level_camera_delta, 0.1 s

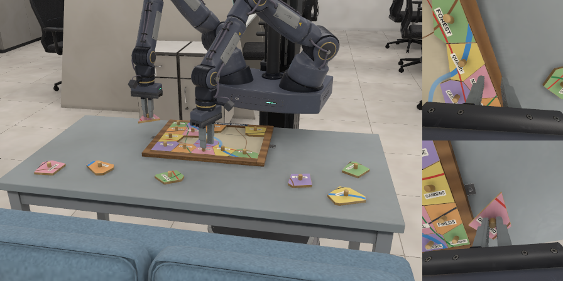R -252 597 1602, 0 100 0, -95 0 32, 12. L -26 605 1346, 0 100 0, -60 0 -80, 29. Base. Camera 1450, -1 41 91, 100 2 0

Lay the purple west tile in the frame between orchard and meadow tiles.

R553500474500485499497 L539501478500509500500 B500500500
